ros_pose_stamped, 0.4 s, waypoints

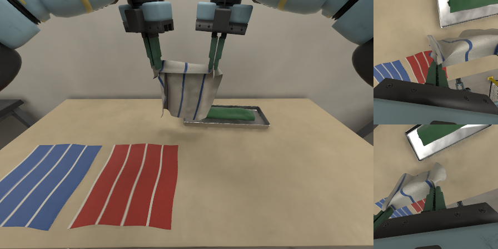R 575 -75 1173, 0 5 -100, -24 -97 -5, 2. L 575 85 1174, 1 -5 -100, -48 -88 4, 3. Base. Head 0 43. Camera 206 0 1288, 73 0 -68, 0 -100 0
right_pose: {position: {x: 0.5746, y: -0.0747, z: 1.1735}, orientation: {x: -0.992, y: 0.120, z: 0.002, w: 0.027}}
right_gripper: {position: 0.0025}
left_pose: {position: {x: 0.5749, y: 0.0854, z: 1.1741}, orientation: {x: 0.969, y: -0.245, z: 0.010, w: 0.023}}
left_gripper: {position: 0.0030}
base: {forward: 0.0000, left: 0.0000, turn_left: 0.000}
head: {pan: -0.001, tilt: 0.752}

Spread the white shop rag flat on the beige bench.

right_pose: {position: {x: 0.5751, y: -0.0754, z: 1.1733}, orientation: {x: -0.992, y: 0.121, z: 0.002, w: 0.026}}
right_gripper: {position: 0.0000}
left_pose: {position: {x: 0.5752, y: 0.0850, z: 1.1740}, orientation: {x: 0.969, y: -0.245, z: 0.010, w: 0.023}}
left_gripper: {position: 0.0054}
base: {forward: -0.0160, left: -0.0649, turn_left: 0.002}
head: {pan: -0.001, tilt: 0.755}
